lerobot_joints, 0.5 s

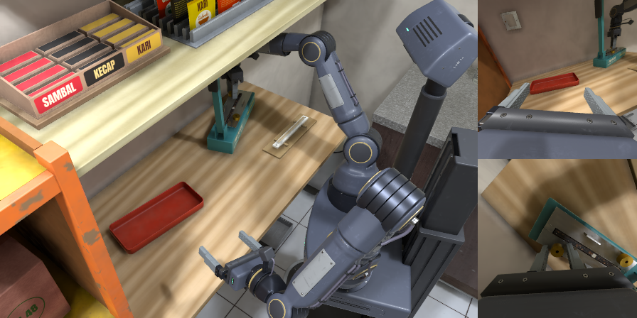R joints 7 36 -12 59 -12 80 127, 554 -401 89, 0 0 -100, -61 79 0, 36. L joints 42 -3 -14 133 76 76 20, 365 295 153, 81 -58 -13, -59 -76 -27, 110. Torso joints 434. Base. Camera 176 830 998, 20 -69 -70, -96 -28 0
{"right_j1.pos": 7.3, "right_j2.pos": 35.6, "right_j3.pos": -12.0, "right_j4.pos": 58.8, "right_j5.pos": -12.4, "right_j6.pos": 80.4, "right_j7.pos": 126.9, "right_grip.pos": 33, "left_j1.pos": 41.5, "left_j2.pos": -3.5, "left_j3.pos": -14.3, "left_j4.pos": 132.6, "left_j5.pos": 76.2, "left_j6.pos": 75.8, "left_j7.pos": 19.7, "left_grip.pos": 100, "t1.pos": 433.7, "forward.pos": 0.0, "left.pos": 0.0, "turn_left.pos": 0.0}

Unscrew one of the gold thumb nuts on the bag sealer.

{"right_j1.pos": 7.3, "right_j2.pos": 35.8, "right_j3.pos": -12.0, "right_j4.pos": 58.5, "right_j5.pos": -12.4, "right_j6.pos": 80.6, "right_j7.pos": 126.9, "right_grip.pos": 14, "left_j1.pos": 41.5, "left_j2.pos": -3.5, "left_j3.pos": -14.3, "left_j4.pos": 132.6, "left_j5.pos": 76.2, "left_j6.pos": 75.8, "left_j7.pos": 19.7, "left_grip.pos": 100, "t1.pos": 433.7, "forward.pos": 0.0, "left.pos": 0.0, "turn_left.pos": 0.0}
